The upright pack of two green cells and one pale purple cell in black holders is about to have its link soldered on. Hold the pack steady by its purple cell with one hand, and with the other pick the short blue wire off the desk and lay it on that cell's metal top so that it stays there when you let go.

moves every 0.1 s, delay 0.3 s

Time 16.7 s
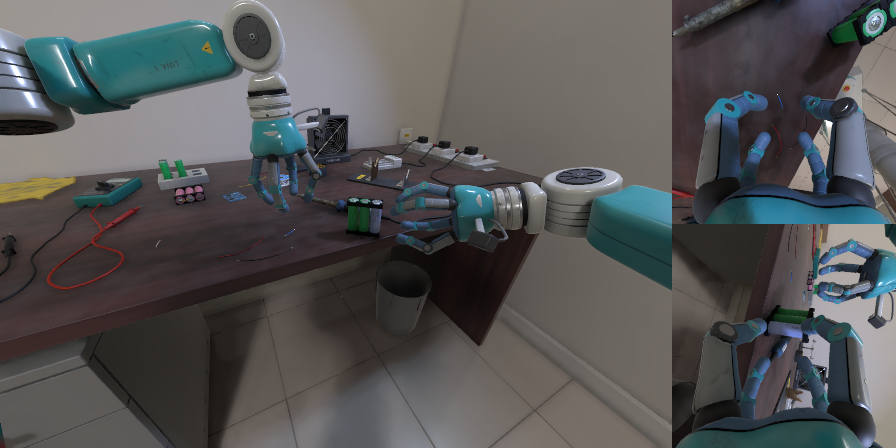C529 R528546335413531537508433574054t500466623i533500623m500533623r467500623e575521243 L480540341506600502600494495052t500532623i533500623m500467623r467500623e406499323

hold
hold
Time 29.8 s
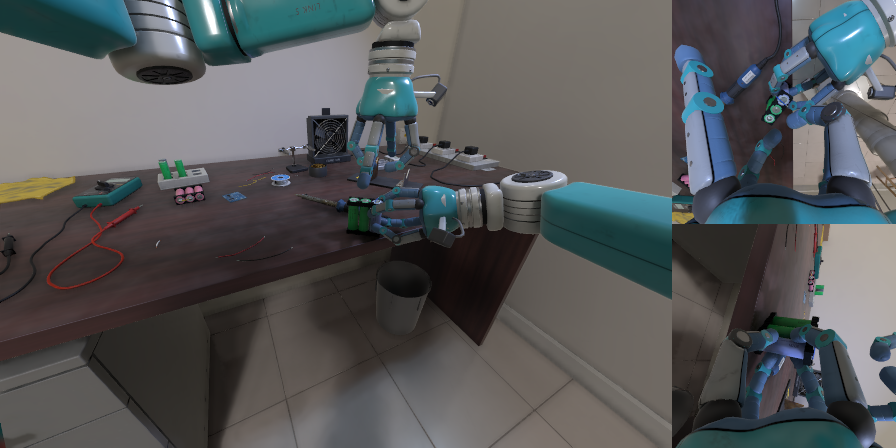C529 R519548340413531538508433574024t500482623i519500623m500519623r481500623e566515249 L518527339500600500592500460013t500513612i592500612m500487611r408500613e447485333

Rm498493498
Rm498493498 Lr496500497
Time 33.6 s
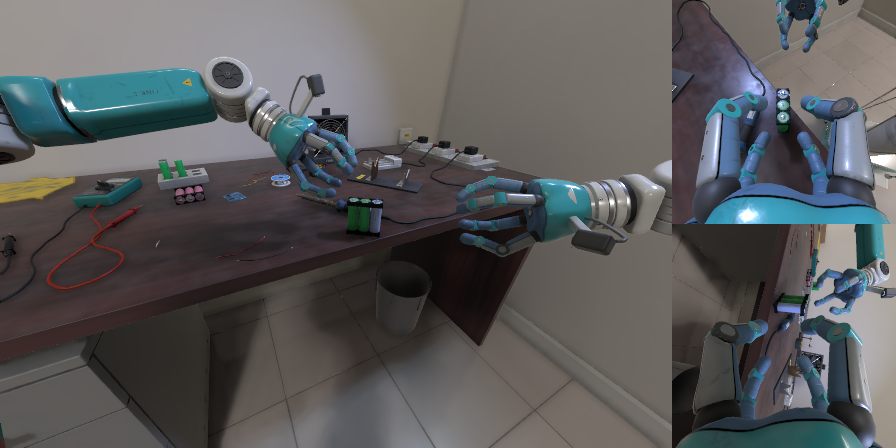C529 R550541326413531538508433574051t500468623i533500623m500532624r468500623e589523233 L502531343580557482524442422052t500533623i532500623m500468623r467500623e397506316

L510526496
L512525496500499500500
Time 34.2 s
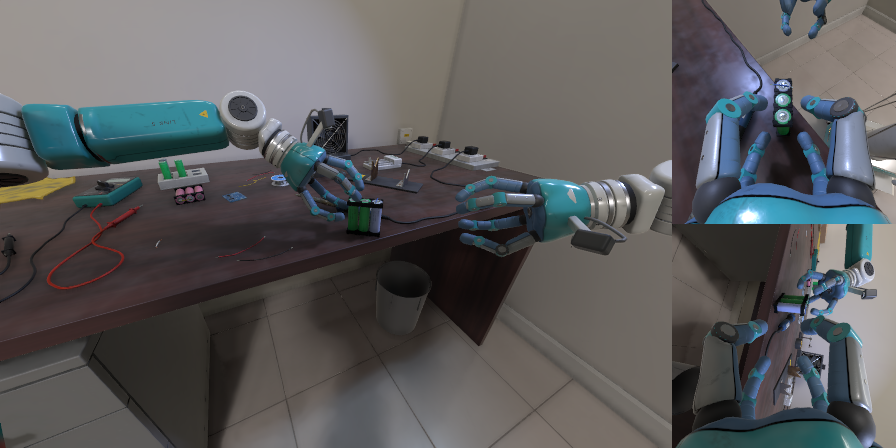C529 R550541326413531538508433574051t500468623i533500623m500532624r468500623e589523234 L507543342580557484526442423052t500533623i532500623m500468623r467500623e401512314

L500500499t500496499i495500499m500505499r505500499
Lt500501501i501500501m500499501r500500501
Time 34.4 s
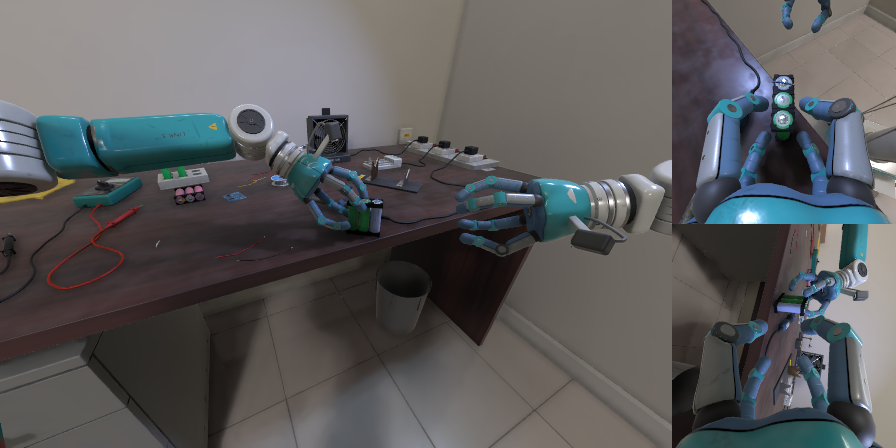C529 R550541326413531538508433574051t500468623i533500623m500532624r468500623e589523233 L509546342581557484526442423047t500530623i530500623m500470623r470500623e403514314

Lt500497500i495500499m500506499r506500499
Lt500497501i498500501m500503501r503500501
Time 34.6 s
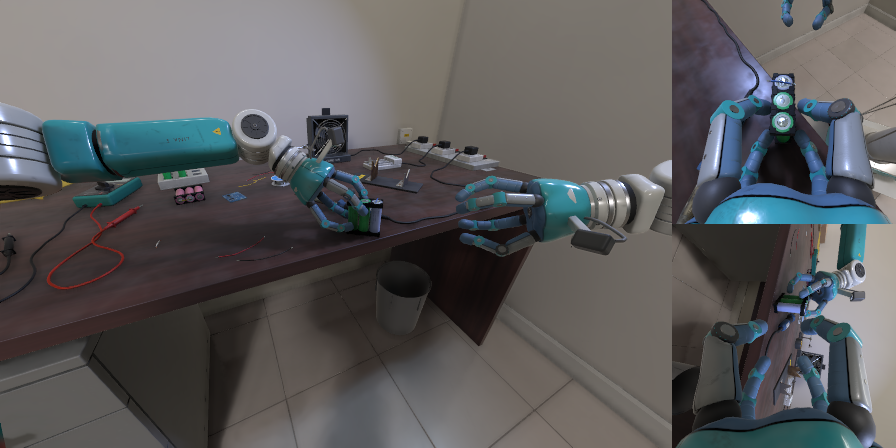C529 R550541326413531538508433574051t500468623i533500623m500532624r468500623e589523234 L510547342581557484526442423040t500528622i526500622m500475622r474500622e403515314

Li497500501r503500501
Lt500496501i498500501m500503501r503500501
Lt500496500i496500500m500504500r504500500
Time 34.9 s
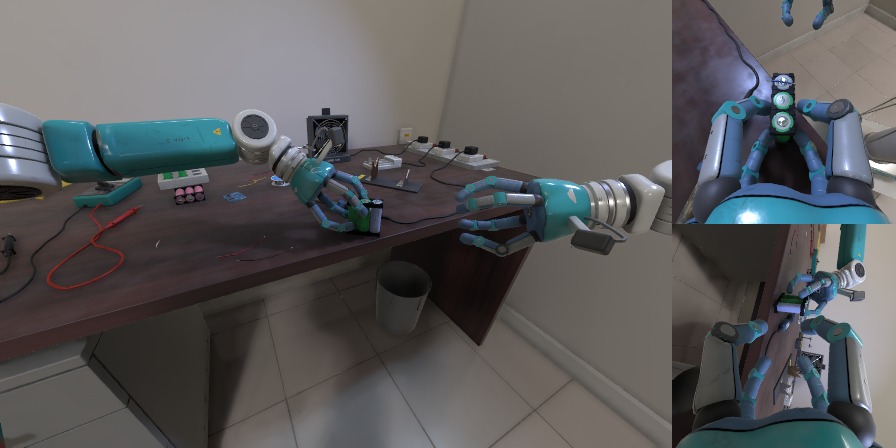C529 R550541326413531538508433574051t500468623i533500623m500532624r468500623e589523234 L510548342580557484526442423039t500528622i525500622m500476622r476500622e403515314

Lt500495500i495500500m500505500r505500500
Lt500495500m500500499r501500500
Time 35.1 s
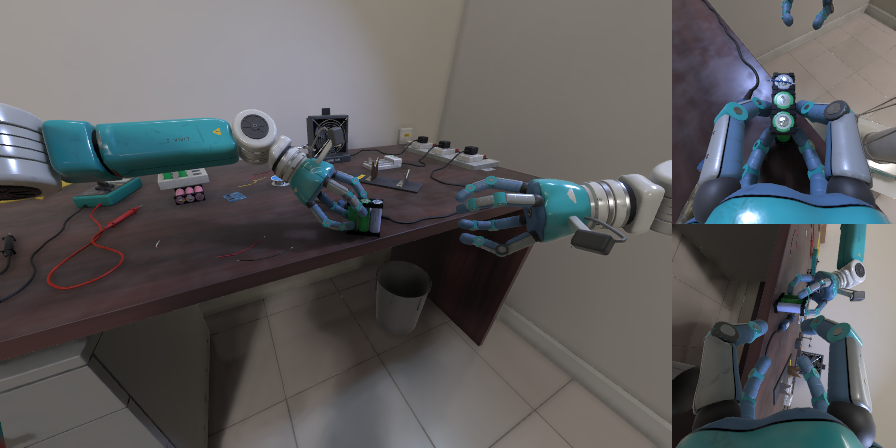C529 R550541326413531538508433574051t500468623i533500623m500532624r468500623e589523234 L510548342580557484526442423034t500525623i523500623m500477623r478500623e403515314

Lt500495500i495500500m500500499
Lt500499500i495500500r500500499
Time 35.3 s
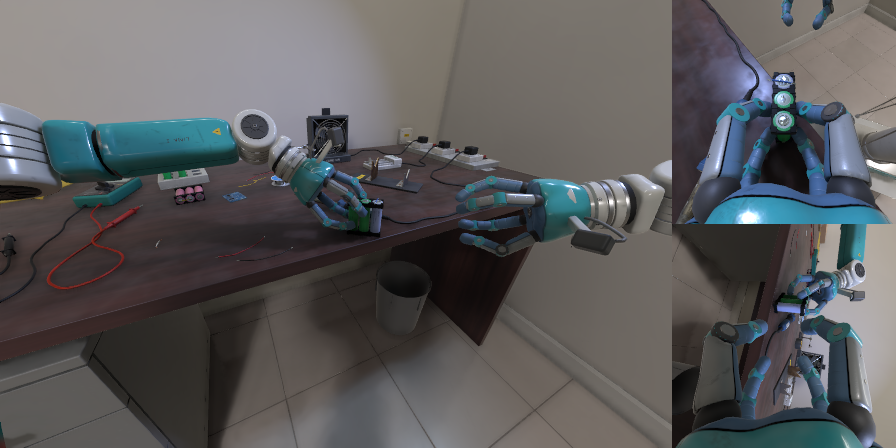C529 R550541326413531538508433574051t500468623i533500623m500532624r468500623e589523234 L510548342580557484526442423032t500523623i522500623m500478623r479500623e403515314

Li494500500
Li493500499
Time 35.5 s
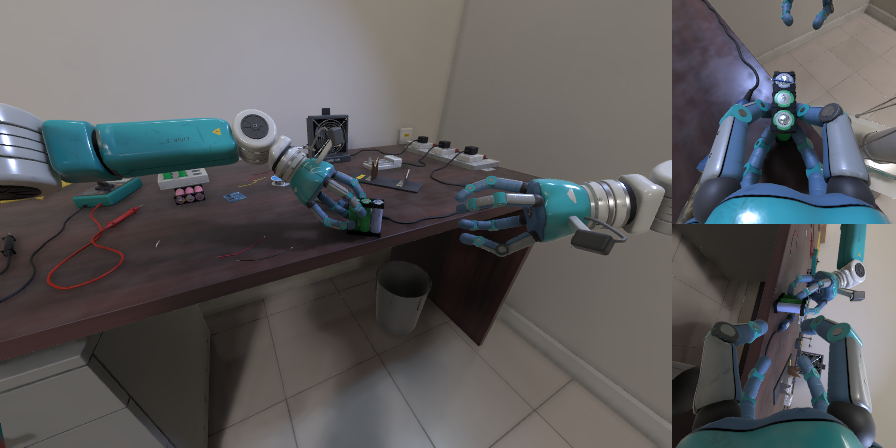C529 R550541326413531538508433574051t500468623i533500623m500532624r468500623e589523233 L510548342580557484526442423028t500520623i520500623m500479624r480500624e403515314

Li492500499m500500501
Li492500499
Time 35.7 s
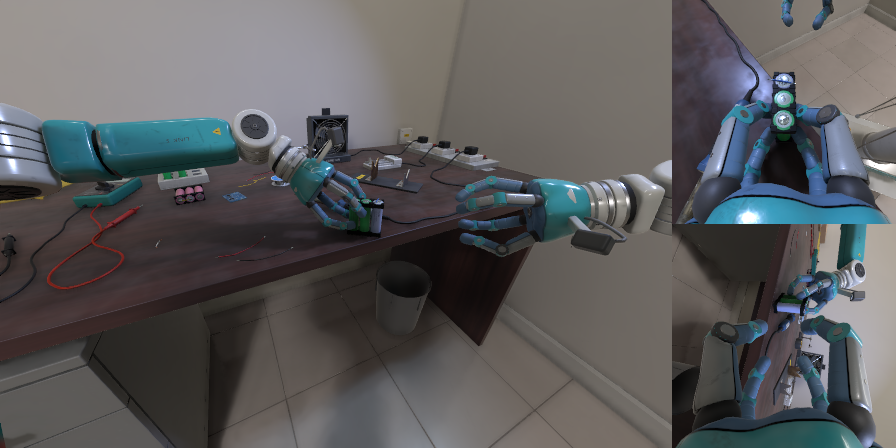C529 R550541326413531538508433574051t500468623i533500623m500532624r468500623e589523234 L510547342581557484526442423027t500519624i519500624m500478623r479500624e403515314

Li491500498
Li490500498
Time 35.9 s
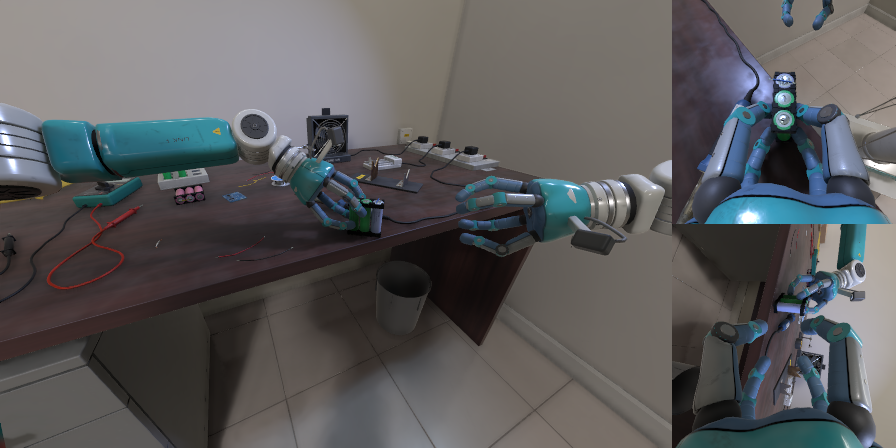C529 R550541326413531538508433574051t500468623i533500623m500532624r468500623e589523234 L510547342581557484526442423028t500520624i518500625m500479623r479500623e403515314

Li489500498
Li489500497m500500499
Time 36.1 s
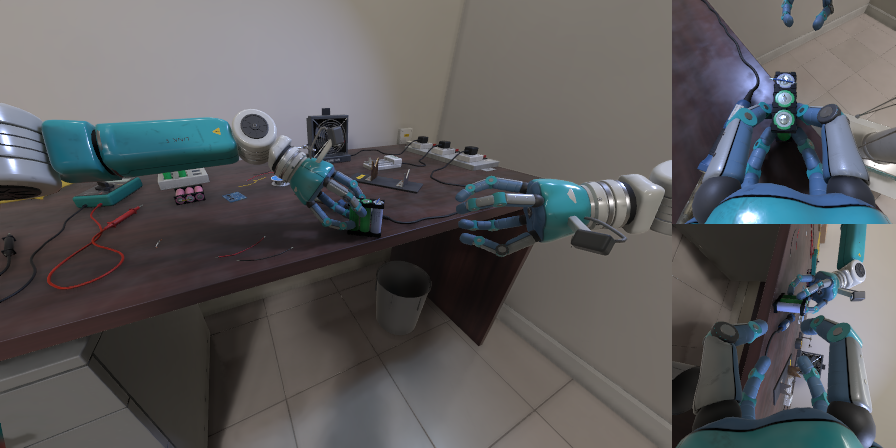C529 R550541326413531538508433574051t500468623i533500623m500532624r468500623e589523234 L510547342581557484526442423028t500520624i517500625m500478623r479500623e403515314

Lt500498499i489500497m500502499
Lt500494497i487500493m500508497r506500497
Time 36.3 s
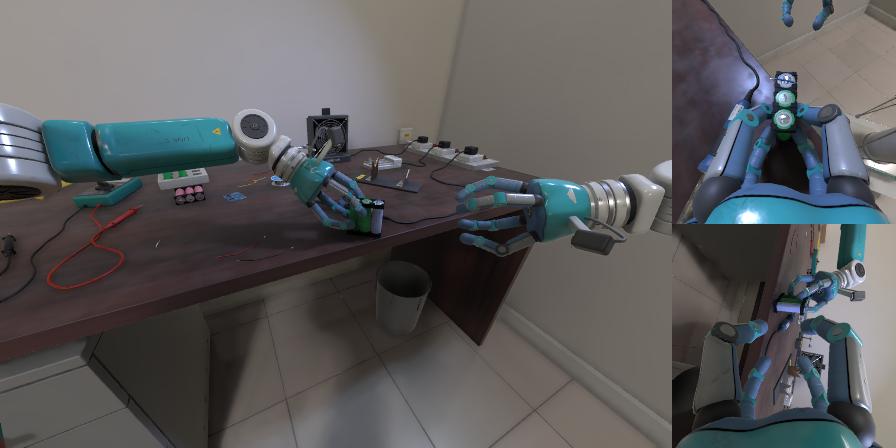C529 R550541326413531538508433574051t500468623i533500623m500532624r468500623e589523234 L510547342581557484526442423029t500520624i516500626m500478624r479500623e403515314

Lt500490496i482500490m500512495r511500495
Lt500489495i479500488m500514494r514500494
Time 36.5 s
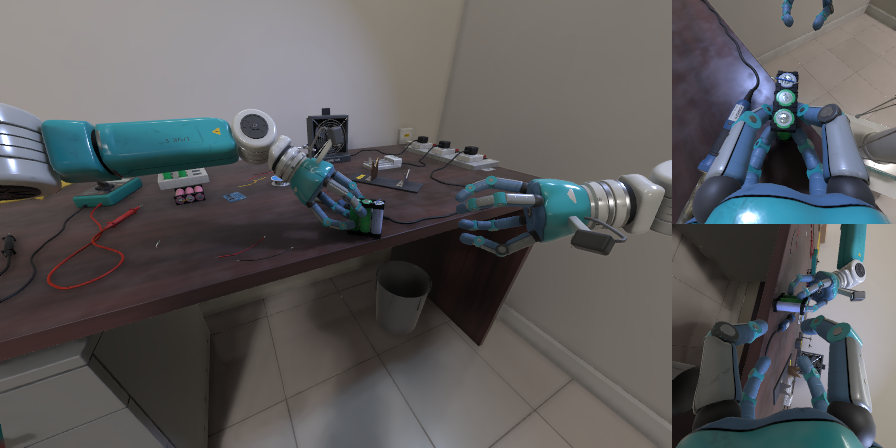C529 R550541326413531538508433574051t500468623i533500623m500532624r468500623e589523234 L510547342581557484526442423029t500521624i514500627m500478624r479500623e403515314

hold
hold
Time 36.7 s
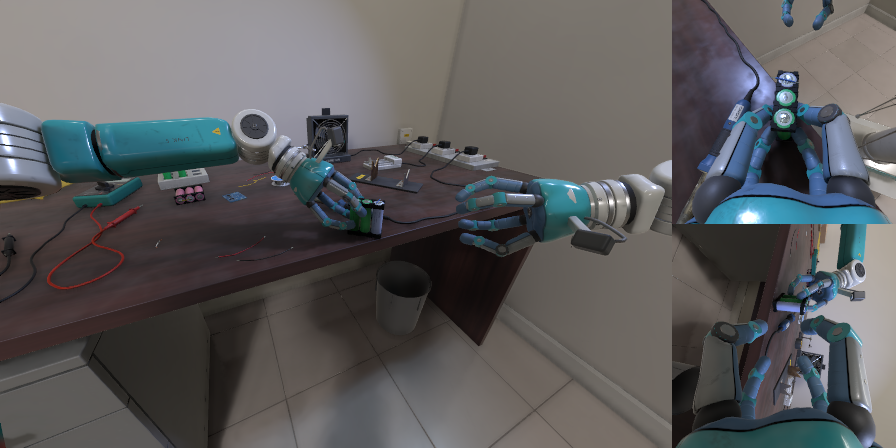C529 R550541326413531538508433574051t500468623i533500623m500532624r468500623e589523234 L510547342581557484526442423027t500520624i514500627m500480623r479500623e403515314

Lt500493497i484500491m500508497r508500497
hold
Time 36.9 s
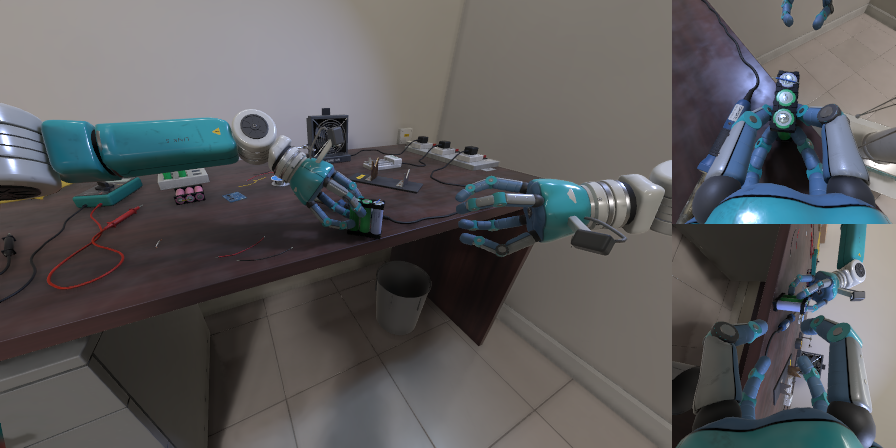C529 R550541326413531538508433574051t500468623i533500623m500532624r468500623e589523234 L510547342581557484526442423024t500519623i514500626m500482622r481500622e403515314

hold
L498495500
L496492502500499500500
L492489504500495500500
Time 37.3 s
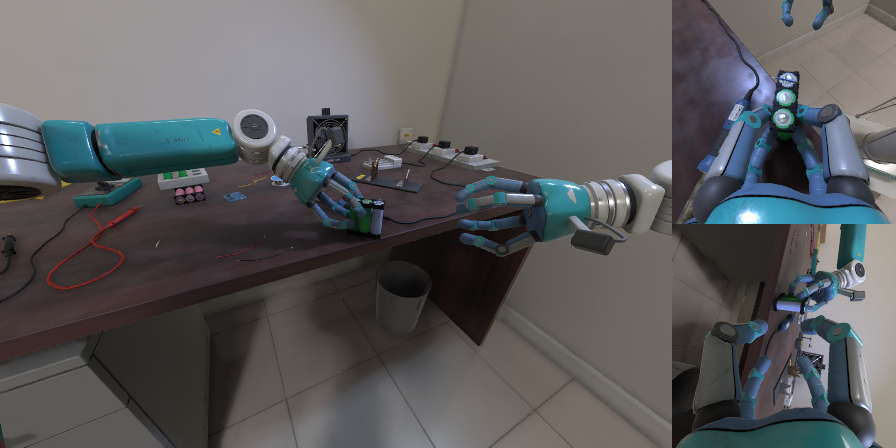C529 R550541326413531538508433574051t500468623i533500623m500532624r468500623e589523234 L510547342581557484526442423024t500519623i514500626m500482623r481500622e403515314

L487488506500492500500
R500498499 L480490509501489500500
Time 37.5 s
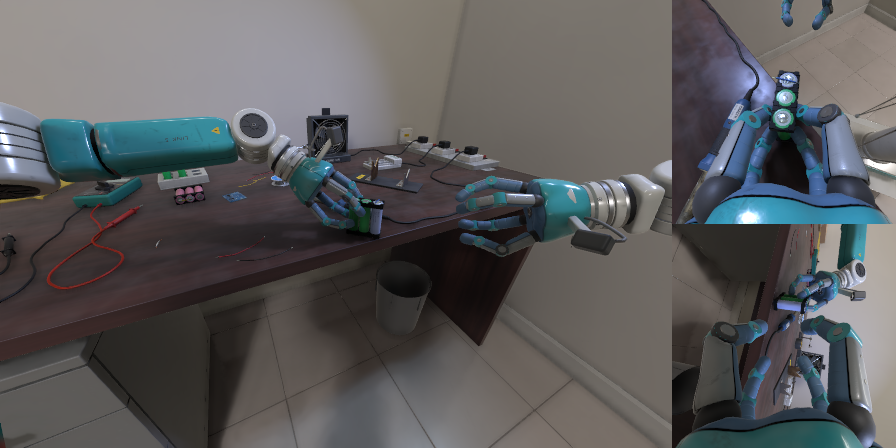C529 R550541326413531538508433574051t500468623i533500623m500532624r468500623e589523233 L509547342580557484526442423024t500519623i514500626m500482623r481500622e403515314

L474493512501486500500t500491496i482500490m500511495r510500495
L471496513500485500500t500490496i480500489m500512495r512500495e474492486
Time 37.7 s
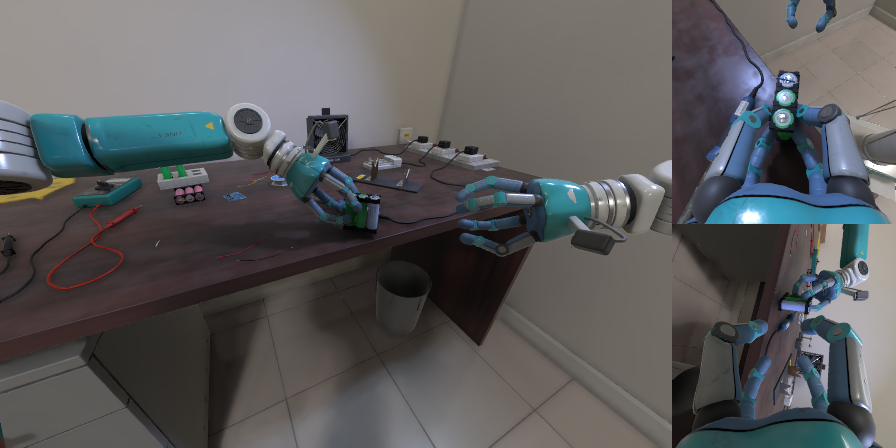C529 R550541326413531538508433574051t500468623i533500623m500532624r468500623e589523233 L507545343581557488530442424024t500519623i514500626m500482623r481500622e401514314

L469497514500484499500m500512494
L468498515500483499500
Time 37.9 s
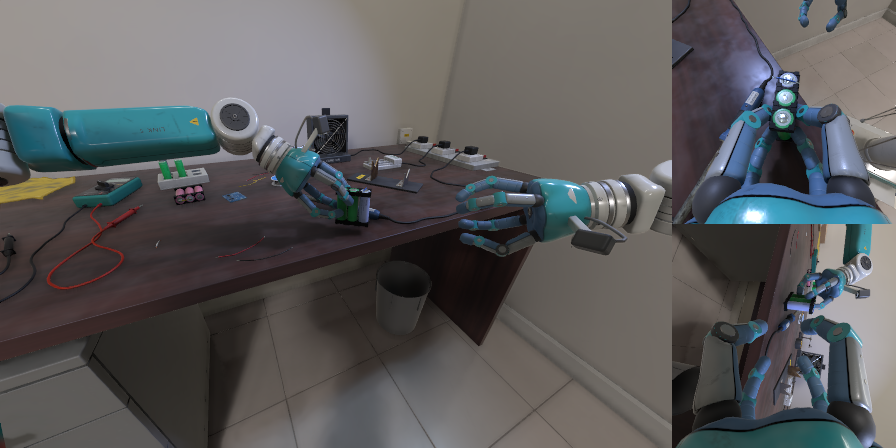C529 R550541326413531538508433574051t500468623i533500623m500532624r468500623e589523233 L502543345582558496537442427024t500519623i514500626m500482623r481500622e397511312

L469498515500483500500
L469498514500483500500m500512495
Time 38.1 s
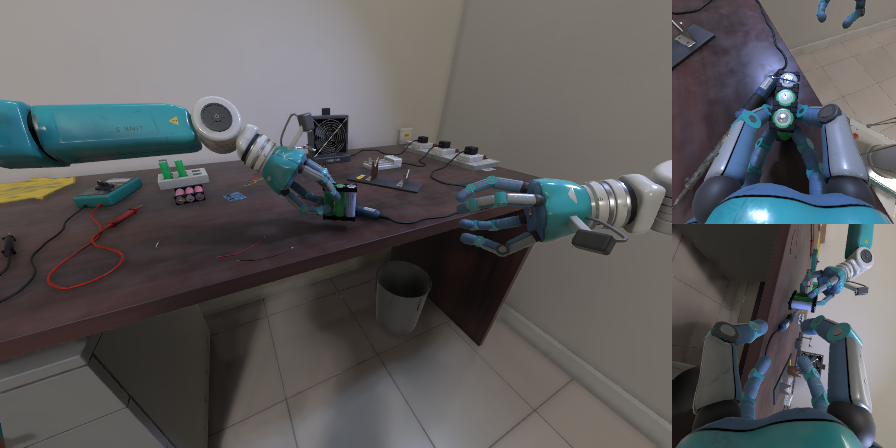C529 R550541326413531538508433574051t500468623i533500623m500532624r468500623e589523234 L498543348582558502543442431024t500519623i514500626m500482623r481500622e392509310

L469499514500484500500
L469499515500484500500
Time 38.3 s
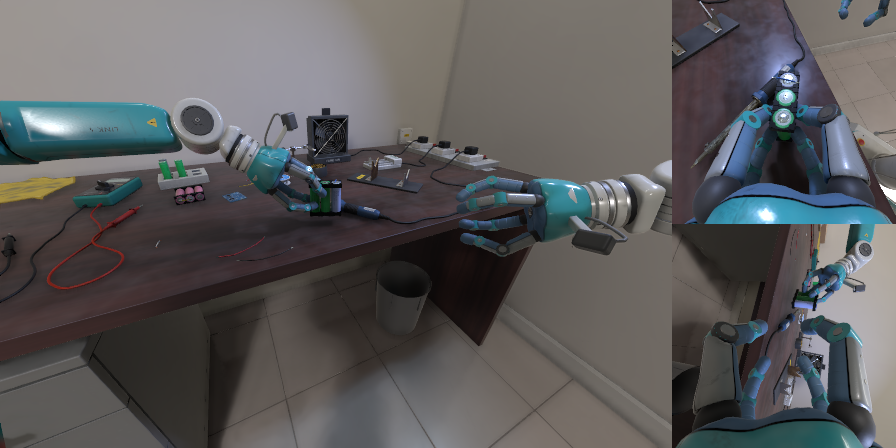C529 R550541326413531538508433574051t500468623i533500623m500532624r468500623e589523233 L489543352581557515553442438024t500519623i514500626m500482622r481500622e386507306

L470500515501484500500
L474501512501485500500
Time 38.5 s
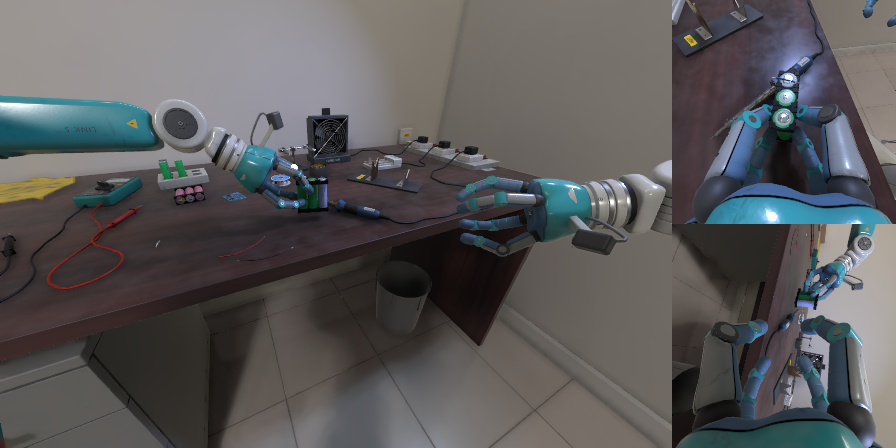C529 R550541326413531538508433574051t500468623i533500623m500532624r468500623e589523234 L483543356578557525560442446024t500519623i514500626m500482622r481500622e381504304

L477503511500487500500
L483506508500492500500
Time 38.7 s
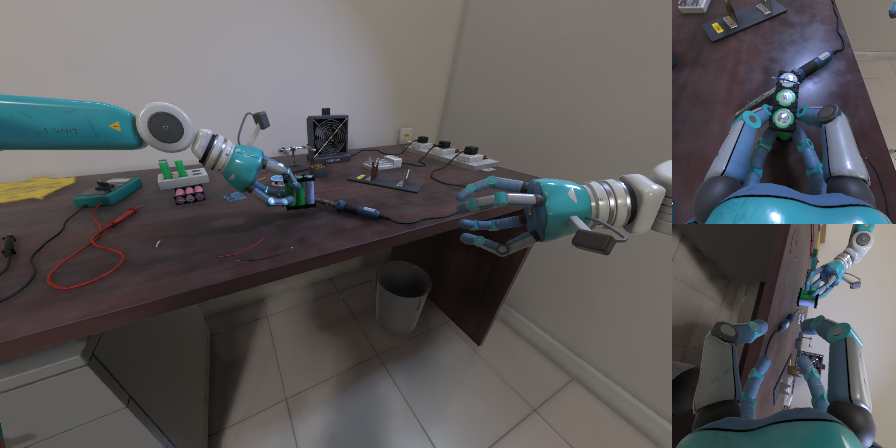C529 R550541326413531538508433574051t500468623i533500623m500532624r468500623e589523234 L476543360574557534567442453024t500519623i514500626m500482623r481500622e378502301

L488507505500496500500
L493506503
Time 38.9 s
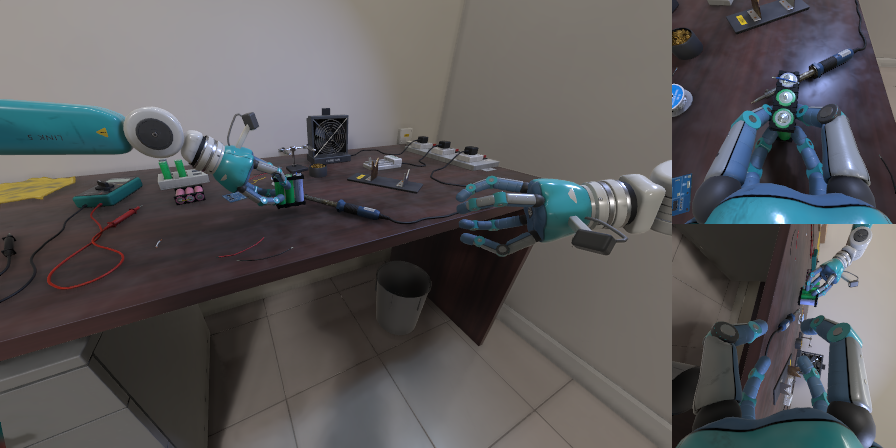C529 R550541326413531538508433574051t500468623i533500623m500532624r468500623e589523234 L470544363570557542571442460024t500519623i514500626m500482623r481500622e375502298

L496505501
L498503500
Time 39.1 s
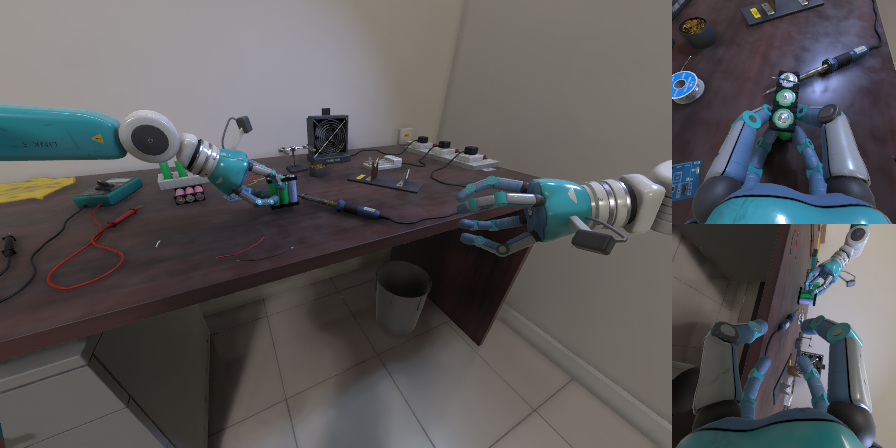C529 R550541326413531538508433574051t500468623i533500623m500532624r468500623e589523234 L467546364568557546573442464024t500519623i514500626m500482623r481500622e374503296

hold
hold
